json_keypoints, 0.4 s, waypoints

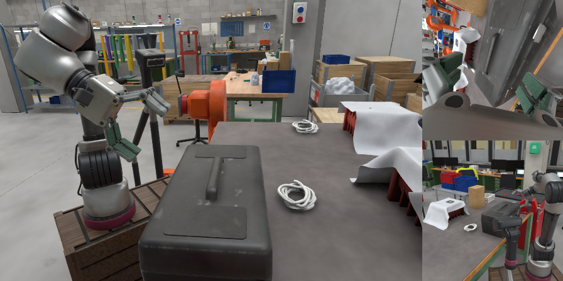R 652 -47 1268, 53 58 -62, -43 -45 -78, 112. Camera 1144 -241 1453, -76 53 -37, 58 81 -3
{"arm": {"points": [587.9, -115.8, 1342.8, 680.1, -17.2, 1320.1, 623.8, -76.3, 1216.8]}}

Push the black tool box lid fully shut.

{"done": true}
